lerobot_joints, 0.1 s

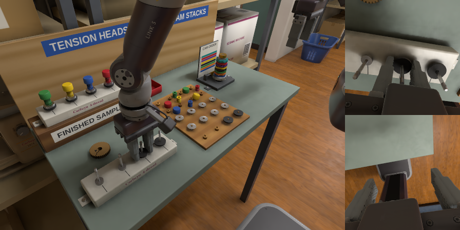R joints -6 9 15 130 0 27 6, 331 -159 211, 0 0 -100, 0 -100 0, 94. L joints 36 48 23 82 0 27 -37, 411 443 47, 0 0 -100, -2 -100 0, 31. Torso joints 830. Base. Camera 87 637 454, 58 -53 -62, -67 -74 1
{"right_j1.pos": -6.1, "right_j2.pos": 8.7, "right_j3.pos": 14.9, "right_j4.pos": 129.7, "right_j5.pos": 0.0, "right_j6.pos": 26.7, "right_j7.pos": 6.1, "right_grip.pos": 100, "left_j1.pos": 35.9, "left_j2.pos": 48.2, "left_j3.pos": 23.1, "left_j4.pos": 81.8, "left_j5.pos": -0.1, "left_j6.pos": 27.1, "left_j7.pos": -36.9, "left_grip.pos": 33, "t1.pos": 829.7, "forward.pos": 0.0, "left.pos": 0.0, "turn_left.pos": 0.0}

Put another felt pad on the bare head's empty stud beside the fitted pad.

{"right_j1.pos": -6.1, "right_j2.pos": 8.7, "right_j3.pos": 14.9, "right_j4.pos": 129.7, "right_j5.pos": 0.0, "right_j6.pos": 26.8, "right_j7.pos": 6.2, "right_grip.pos": 100, "left_j1.pos": 35.8, "left_j2.pos": 48.2, "left_j3.pos": 23.2, "left_j4.pos": 81.8, "left_j5.pos": -0.1, "left_j6.pos": 27.1, "left_j7.pos": -36.8, "left_grip.pos": 45, "t1.pos": 829.6, "forward.pos": -0.2, "left.pos": 0.0, "turn_left.pos": 0.0}
